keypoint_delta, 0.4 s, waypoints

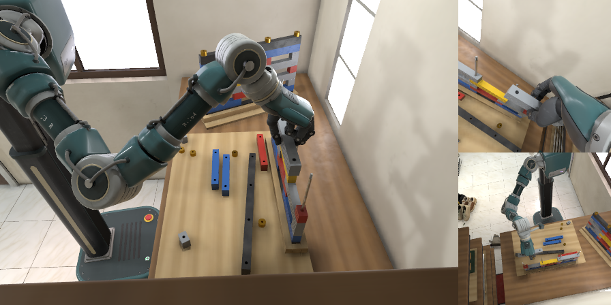R 115 419 471, -1 100 1, 100 1 3, 17, tips 15 30 124, 24 61 126, 6 62 125, -10 42 56, -22 42 51. Base. Camera 743, -1 70 72, 100 2 0

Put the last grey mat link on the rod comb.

R543503502517501500487500499t502517494i499491497m500493497r500500500l501499501 B500500500
